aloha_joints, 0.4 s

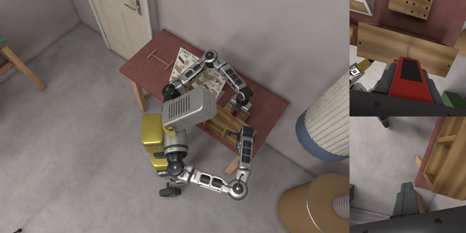R joints 100 29 -91 103 100 -92 87, 413 -78 281, 0 0 -100, 22 98 0, 0. L joints 113 34 -100 99 109 -90 111, 435 126 326, 0 1 -100, 74 -67 0, 42. Torso joints 475. Base. Camera 34 -481 1580, 2 43 -90, 100 -7 -2
[1.975, 0.593, -1.753, 1.721, 1.903, -1.578, 1.932, 0.38, 1.752, 0.501, -1.590, 1.790, 1.742, -1.606, 1.514, 0.00, 0.475, 0.000, 0.000, 0.000]

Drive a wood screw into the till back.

[1.948, 0.598, -1.767, 1.729, 1.884, -1.548, 1.925, 0.29, 1.752, 0.497, -1.590, 1.780, 1.744, -1.609, 1.507, 0.00, 0.474, 0.000, 0.000, 0.000]
